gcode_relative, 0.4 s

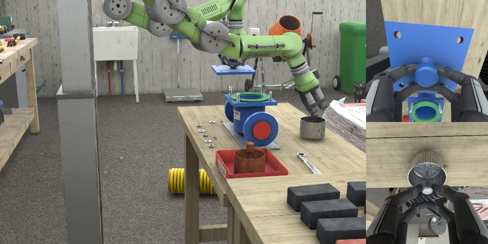R 705 -51 902, 45 -1 -89, 1 100 -1, 16, tips 18 -15 147, 18 17 147, -18 6 143, -18 -5 143. L 477 242 1014, 0 0 -100, 100 -1 0, 16, tips 17 14 132, 18 -17 132, -18 -5 130, -18 5 129. Base. Camera 0 -1634 1315, 14 95 -26, 99 -14 -1

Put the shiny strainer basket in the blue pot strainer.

T1 G91 G1 X-0.1 Y0.6 Z78.5 A0.0 B0.0 C0.0 S0.5
T1 M100 (thumb) 0.0 -3.3 1.3
T1 M100 (index) 0.0 3.0 1.3
T1 M100 (middle) 0.0 3.1 1.7
T1 M100 (ring) 0.0 -3.2 1.9
T2 G91 G1 X0.0 Y0.0 Z0.0 A0.0 B0.0 C0.0 S1.2
